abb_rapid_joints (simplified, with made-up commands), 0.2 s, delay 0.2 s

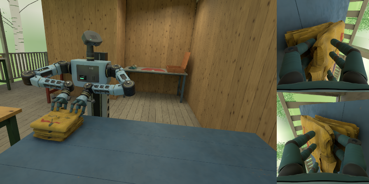R joints 76 37 -102 134 12 -91 -78, 456 -69 91, 82 5 -57, -57 2 -82, 33, tips 18 -25 131, 19 24 131, -19 25 131, -19 -24 131. L joints 71 39 -97 134 10 -88 -85, 460 63 91, 82 -10 -57, 57 -2 82, 33, tips 18 25 131, 19 -24 131, -19 -25 131, -19 25 131. Torso joints 617. Base. Camera 1304 555 533, -95 -9 -29, -11 99 6
T_ROB_R: MoveAbsJ [76.1,37.3,-102.4,134.3,12.5,-91.3,-78.2], v10, fine, tool0;
T_ROB_R: g_MoveTo 32.9;
T_ROB_R: Set_thumb [18.3,-25.0,131.0];
T_ROB_R: Set_index [18.6,24.1,131.0];
T_ROB_R: Set_middle [-18.6,24.5,130.8];
T_ROB_R: Set_ring [-18.6,-24.4,130.9];
T_ROB_L: MoveAbsJ [70.6,39.4,-97.0,134.1,10.4,-88.0,-85.2], v10, fine, tool0;
T_ROB_L: g_MoveTo 33.2;
T_ROB_L: Set_thumb [18.4,25.3,131.1];
T_ROB_L: Set_index [18.6,-24.2,130.9];
T_ROB_L: Set_middle [-18.6,-24.6,130.9];
T_ROB_L: Set_ring [-18.6,24.8,131.1];
Set_torso [617.1];
Set_base [0.0,0.0,0.0];

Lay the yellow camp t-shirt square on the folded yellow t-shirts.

T_ROB_R: MoveAbsJ [76.4,37.3,-102.0,134.5,12.9,-91.5,-78.3], v10, fine, tool0;
T_ROB_R: g_MoveTo 30.1;
T_ROB_R: Set_thumb [18.3,-23.9,130.7];
T_ROB_R: Set_index [18.6,23.2,131.0];
T_ROB_R: Set_middle [-18.6,22.9,130.8];
T_ROB_R: Set_ring [-18.6,-22.9,131.0];
T_ROB_L: MoveAbsJ [70.8,39.4,-96.7,134.1,10.8,-87.9,-85.4], v10, fine, tool0;
T_ROB_L: g_MoveTo 30.4;
T_ROB_L: Set_thumb [18.4,23.9,130.9];
T_ROB_L: Set_index [18.6,-23.9,130.9];
T_ROB_L: Set_middle [-18.6,-23.8,131.3];
T_ROB_L: Set_ring [-18.6,23.5,131.1];
Set_base [0.0,0.1,0.0];
